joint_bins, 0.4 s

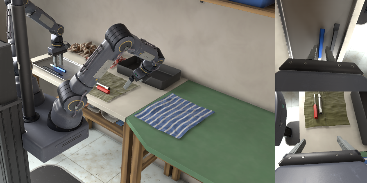R joints 25 22 13 98 9 64 -106, 446 -230 120, 0 54 -84, 100 0 0, 110. L joints 19 22 2 105 -27 49 -89, 421 346 39, 0 0 -100, -100 0 0, 29. Torso joints 417. Base. Camera -753 -1172 919, 70 53 -49, 63 -77 7

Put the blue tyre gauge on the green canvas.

128 128 128 128 128 128 128 255 129 132 127 128 127 123 128 68 128 128 128 128
